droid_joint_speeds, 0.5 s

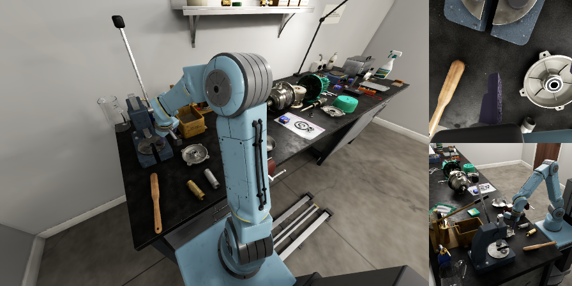R joints 17 17 30 110 -15 42 -28, 544 90 1071, 30 17 -94, 51 -86 0, 72. Torso joints 514. Camera 11 142 1506, 62 -38 -69, -52 -85 0

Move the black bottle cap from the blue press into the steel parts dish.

[-0.10, 0.21, -0.07, -0.05, -0.02, -0.29, 0.15, 0.33, 0.000]
